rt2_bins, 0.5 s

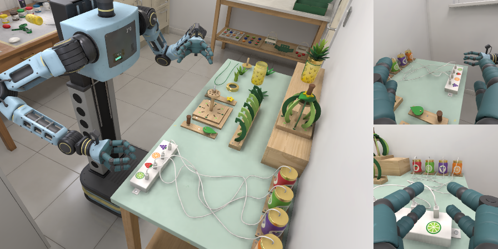R 389 -363 115, 98 19 -1, 19 -98 1, 30, tips 19 -23 131, 19 23 131, -19 23 131, -19 -23 131. L 407 95 300, 38 -92 -7, -93 -38 -6, 112, tips 19 66 131, 19 -66 131, -19 -66 131, -19 66 131. Base. Camera 783 -818 794, -29 69 -66, 89 44 7

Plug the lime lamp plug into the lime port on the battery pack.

0 128 128 128 129 128 128 187 128 128 128 128 128 128 128 128 128 128 128 128 128 128 128 128 128 128 0 128 128 128 128 128 128 128 128 128 128 128 128 128 128 128
